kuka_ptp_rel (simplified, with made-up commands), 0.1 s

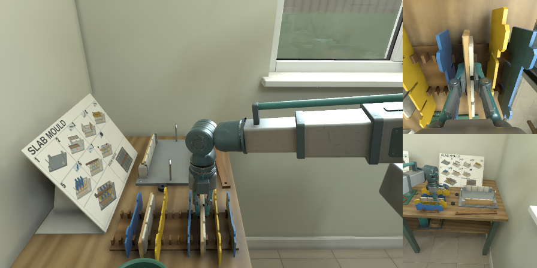R joints -75 80 108 90 0 -80 73, 220 624 53, 1 0 -100, 3 -100 0, 12. Torso joints 706. Base. Camera -334 623 567, 89 1 -45, 1 -100 1

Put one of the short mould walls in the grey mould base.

PTP_REL {A1 0.01, A2 1.74, A3 -1.2, A4 -1.1, A5 0.00, A6 -1.75, A7 -0.03}
GRIP(0.0)
